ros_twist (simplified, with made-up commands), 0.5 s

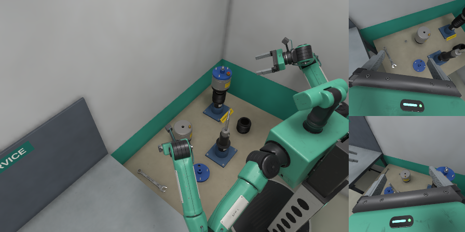R 443 -57 1275, 64 65 -41, 73 -69 4, 110. L 391 510 1106, 64 -20 -74, -31 -95 0, 110. Base. Camera -194 844 2091, 56 -34 -76, -55 -83 -4

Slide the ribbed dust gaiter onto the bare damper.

right_twist: {linear: {x: 0.047, y: 0.031, z: -0.175}, angular: {x: 0.13, y: 0.20, z: 0.56}}
right_gripper: {position: 0.110}
left_twist: {linear: {x: 0.001, y: -0.001, z: 0.000}, angular: {x: 0.00, y: 0.00, z: 0.00}}
left_gripper: {position: 0.110}
cmd_vel: {linear: {x: 0.000, y: 0.000}, angular: {z: 0.000}}
